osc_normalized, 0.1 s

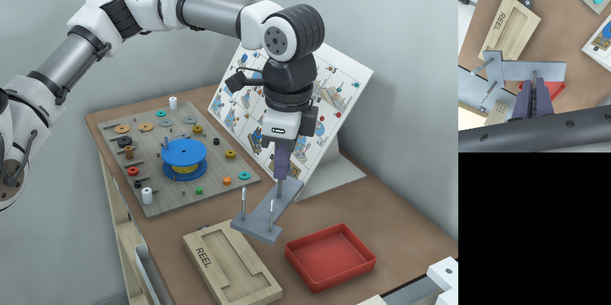R 622 -232 1052, 0 0 -100, 82 57 0, 7. Base. Camera 191 -638 1503, 51 64 -58, 78 -62 0

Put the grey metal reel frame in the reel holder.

[-0.093, 0.040, -0.073, 0.011, -0.002, 0.264, 1.00, 0.000, 0.000, 0.000]
